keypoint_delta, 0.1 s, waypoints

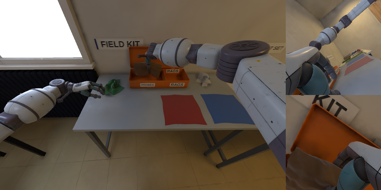R 47 461 838, 0 97 23, -1 -23 97, 41, tips 21 29 153, 30 90 155, 6 91 155. L -301 513 517, 69 72 10, -71 70 -10, 30, tips 21 -33 153, 30 -83 154, 6 -83 154. Base. Head 0 45. Camera 1447, 0 71 71, 100 0 0

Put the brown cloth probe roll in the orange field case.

R501530518499498507499507480t502524494i500484496m500491498 L500499499503498502496504501t500500500i500501500m500500500 B500500500 E501497
